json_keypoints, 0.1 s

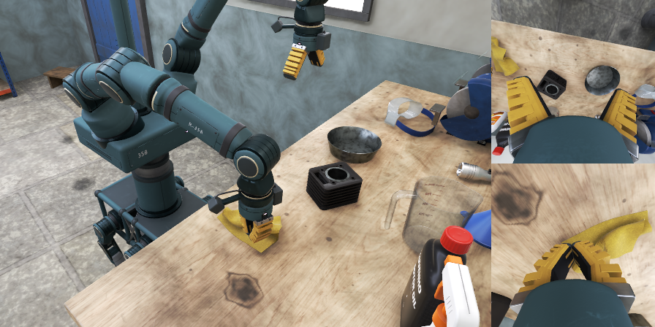R 717 -203 952, 0 0 -100, -94 34 0, 0. L 589 148 1178, 0 0 -100, 0 100 0, 87. Camera 1052 -628 1517, -53 62 -58, 76 65 1
{"right": {"points": [717.7, -202.9, 1072.4, 726.6, -206.2, 952.3, 707.8, -199.4, 952.4]}, "left": {"points": [588.9, 148.3, 1298.5, 588.9, 201.8, 1178.5, 588.9, 94.9, 1178.5]}}

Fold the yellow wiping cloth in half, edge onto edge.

{"right": {"points": [717.1, -202.4, 1072.5, 726.6, -206.1, 952.5, 707.7, -199.3, 952.5]}, "left": {"points": [588.9, 148.1, 1298.5, 588.9, 201.6, 1178.5, 588.9, 94.6, 1178.5]}}
